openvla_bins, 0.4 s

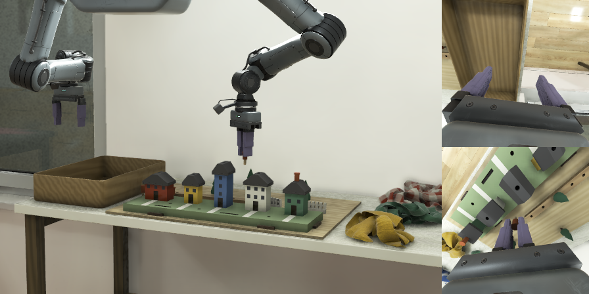R 72 15 2128, -1 99 14, -55 -12 82, 15. L -514 -84 2426, -1 99 14, -87 -8 48, 94. Base. Camera 517, 1 -99 -15

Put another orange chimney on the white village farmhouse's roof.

145 128 95 127 181 137 1 128 128 128 128 128 128 255 128 128 128
